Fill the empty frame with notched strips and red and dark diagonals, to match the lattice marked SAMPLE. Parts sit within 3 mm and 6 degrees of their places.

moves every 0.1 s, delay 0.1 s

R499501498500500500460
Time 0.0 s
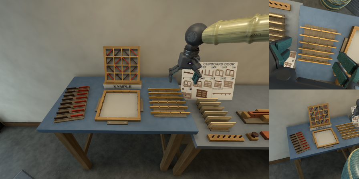C540 R566592376500600500401500514112e642503280

R498504497500505500460
R496510493500513500460
R495514490500518500460
R494516490500519500460
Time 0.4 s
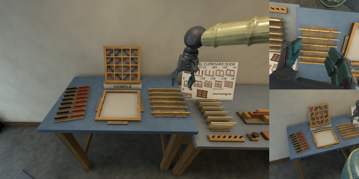C540 R565596374500600500405500530058e641502280

R494517491500519500468
R494516492500518500500
R493516492500518500500
R493516492500519500500
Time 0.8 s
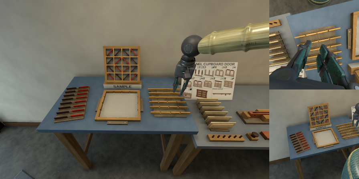C540 R563603371500600500417500556026e638501281

R493517493500519500500e483504524
R495517493500518500500
R495517493500518500500
R496518494500519500500
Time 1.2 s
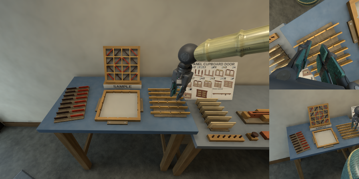C540 R560611368500600499436501577026e634498283

R496518495500519500500
R496518495500518500500
R497517495501518500500
R497518495501519500500e483508525
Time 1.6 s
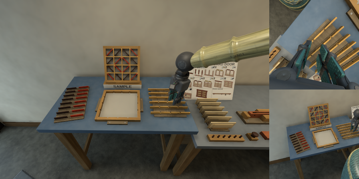C540 R559619367500600500461500592026e630496286

R497518496500519500500e482508526
R497518497500519500500
R498518497500518500500
R499519497500518500500
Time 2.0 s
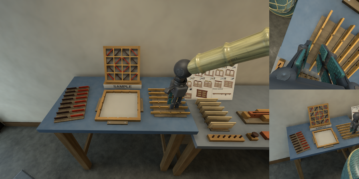C540 R558627366500600500489500599026e624494289

R499519497501514500500
R498518498501507500500
R499512499
R499505499
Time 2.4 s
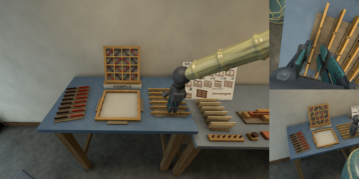C540 R558634365500600500502500600026e621495292

hold
hold
hold
hold
hold
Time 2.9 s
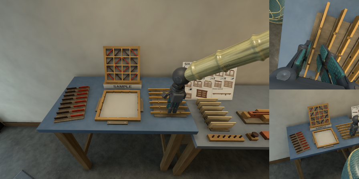C540 R558634365500600500502500600026e621495293

R499500498
hold
hold
R499502499
R500510499
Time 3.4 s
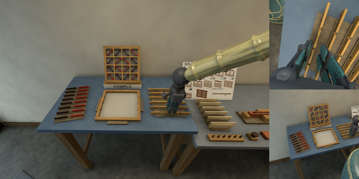C540 R558634365500600500502500600026e621495293

R500518499
R500516499e493522526
R500509499
R499504498
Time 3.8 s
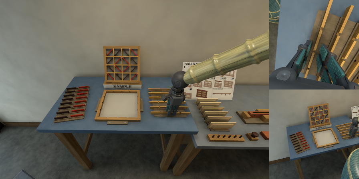C540 R558640365500600500502500600026e619497296

hold
hold
R499500499500500500474
hold
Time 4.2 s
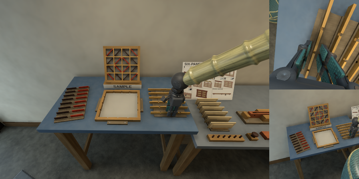C540 R558641365500600500502500600026e619497297

hold
hold
R499499499
R499490499
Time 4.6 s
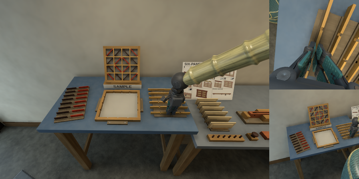C540 R558641365500600500502500600005e619497297

R495480500
R479481500
R461487501
R449494503e462510535
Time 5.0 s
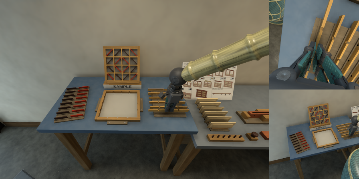C540 R549634365500600500502500600005e615494297

R444498503
R444500502
R445500502
R445500502e461520534
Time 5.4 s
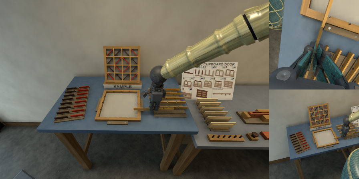C540 R526633367500600500502500600005e596492306

R444500503e459520532
R444500502e461522531
R445500502e462525530
R447500502e464526528
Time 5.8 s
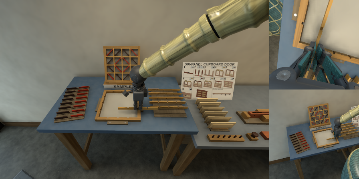C540 R502633369501600500502500600005e577493313

R449500502e467528527
R456501501e472528525
R464502500e478528523
R474504500e485527521
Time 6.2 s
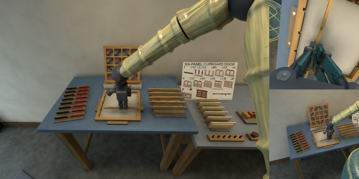C540 R485633370501600500502500600005e565495317

R483504500e491526519
R491503500
R497501499500501500500
hold
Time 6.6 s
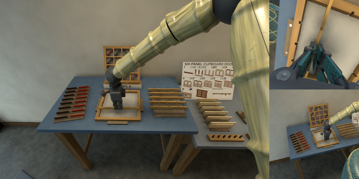C540 R478635370500600500502500600005e558498319

R500500499500500500500
hold
R500502500
R501505501
R500505501
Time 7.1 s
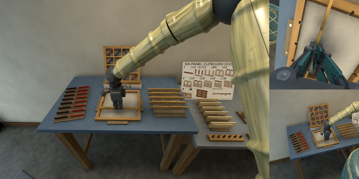C540 R478635371500600500502500600005e558498319

R499503499
R499502498
R500502499
hold
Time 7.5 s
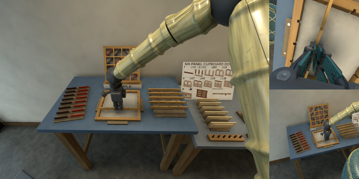C540 R479637371500600500502500600005e558499320

R499501500
R498502499
R498503498
R498504498
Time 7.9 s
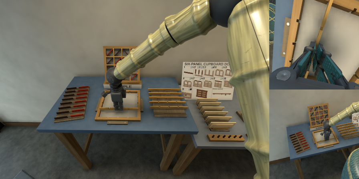C540 R479637371501600500502500600005e558499320

R499505498
R500505499
R500505499
R499505499
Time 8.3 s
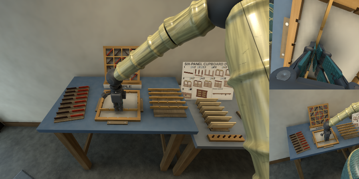C540 R479639371500600500502500600005e557500321

R499506499
R499504499
hold
hold
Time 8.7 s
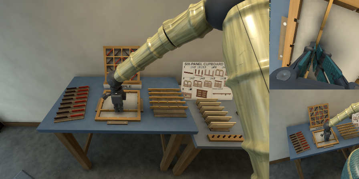C540 R479641371500600500502500600005e557501322

R499501499500500500510
R499501499500500500508
hold
hold
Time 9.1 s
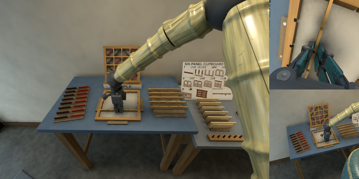C540 R479642371500600499502501600014e557502322

R500494499501500500512
R501484499e509510507
R512479499e519507505
R529481500e533508504
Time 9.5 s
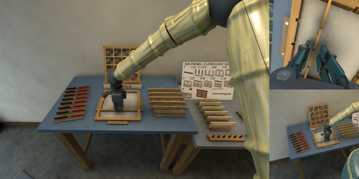C540 R481636371500600500502500600026e560498319

R543488502e542511505
R551494504e545515505
R553498503e546517505
R553500502e545519505
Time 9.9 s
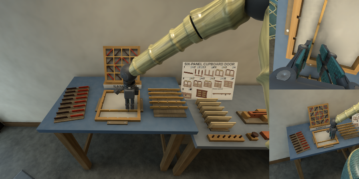C540 R502632372499600500502500600026e578495314

R554500503e543519504
R554500503e542520503
R553500503e542521502
R553500503e540522502
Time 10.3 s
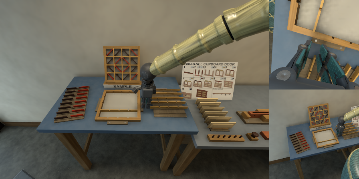C540 R526633374499600500502500600026e597495308

R553500503e538523501
R551500503e535523501
R545501503e530524502
R538501502e524524505
